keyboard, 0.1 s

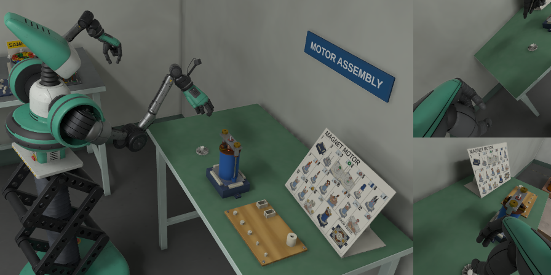R 27 926 1658, 24 89 38, 68 13 -72, 29, tips 15 25 124, 23 69 125, 6 70 125, -10 40 66, -22 39 60. L -402 822 1907, -1 100 0, -97 -1 -26, 8, tips 15 -31 124, 15 -63 126, 7 -44 74, -10 -40 66, -22 -39 59. Base. Camera 1161, 2 54 84, 100 -3 0

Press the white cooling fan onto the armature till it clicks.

R> a2 f20 w5 k3 e2 j2 L> x1
